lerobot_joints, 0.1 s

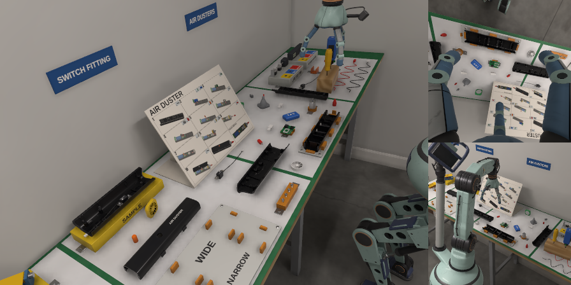R joints -31 -8 101 -6 78 -54, 314 172 1136, 1 0 -100, 6 100 0, 139, tips 0 -78 147, 67 39 147, -67 39 147. Torso joints 202. Base. Camera -186 1091 1498, 65 -52 -55, -68 -72 -12
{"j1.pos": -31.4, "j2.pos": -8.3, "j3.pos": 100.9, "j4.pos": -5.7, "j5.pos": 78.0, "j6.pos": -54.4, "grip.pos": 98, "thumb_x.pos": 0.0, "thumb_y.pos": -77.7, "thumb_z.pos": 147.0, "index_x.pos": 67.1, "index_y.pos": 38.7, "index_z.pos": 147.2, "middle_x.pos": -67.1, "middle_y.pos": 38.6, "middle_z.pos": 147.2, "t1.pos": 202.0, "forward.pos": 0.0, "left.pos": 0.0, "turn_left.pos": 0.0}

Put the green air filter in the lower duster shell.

{"j1.pos": -27.3, "j2.pos": -3.6, "j3.pos": 98.7, "j4.pos": -5.3, "j5.pos": 73.1, "j6.pos": -49.0, "grip.pos": 85, "thumb_x.pos": 0.0, "thumb_y.pos": -67.6, "thumb_z.pos": 146.5, "index_x.pos": 57.6, "index_y.pos": 33.2, "index_z.pos": 146.6, "middle_x.pos": -57.6, "middle_y.pos": 33.1, "middle_z.pos": 146.6, "t1.pos": 202.0, "forward.pos": 0.0, "left.pos": 0.0, "turn_left.pos": 0.0}
